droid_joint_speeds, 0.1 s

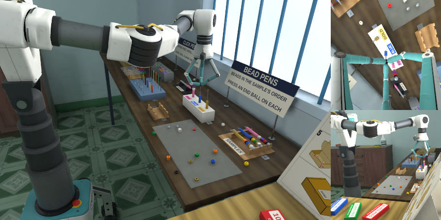R joints 78 6 -73 65 70 -98 -73, 694 21 109, 0 0 -100, -62 78 0, 6, tips 0 -7 166, 10 6 167, -9 6 167. Torso joints 346. Base. Camera 332 -883 506, 19 87 -46, 98 -22 0

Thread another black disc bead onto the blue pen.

[-0.07, -0.01, -0.03, -0.02, -0.04, 0.07, -0.01, 0.98, 0.000, 0.000, 0.000, 0.000, 0.000, 0.000, 0.000, 0.000, 0.000, 0.000, 0.000, 0.000, 0.00]
